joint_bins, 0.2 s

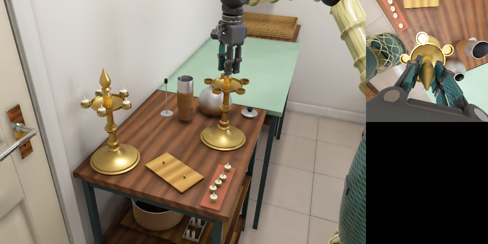R joints 145 47 60 110 128 92 11, 605 -210 291, -1 -1 -100, 69 -73 0, 31. Torso joints 398. Camera 412 822 727, 27 -80 -53, -95 -33 0

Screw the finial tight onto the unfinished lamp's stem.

134 125 121 128 132 124 200 46 127
